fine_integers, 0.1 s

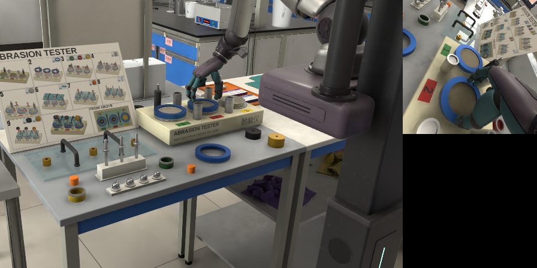R 590 -25 107, 0 0 -100, 21 98 0, 74, tips 15 2 124, 24 91 126, 6 91 125, -10 40 63, -22 39 57. Base. Camera -577 876 584, 73 -56 -39, -59 -81 6
59013,-2466,10688,-3340,-31217,-10,7388,1543,221,12418,2395,9125,12555,614,9095,12537,-992,4005,6324,-2154,3906,5699,0,0,0

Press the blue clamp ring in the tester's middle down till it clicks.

59084,-2110,9318,-3353,-31227,21,7404,1547,138,12436,2383,9164,12509,697,9035,12559,-991,3993,6450,-2154,3906,5899,18,4,-2
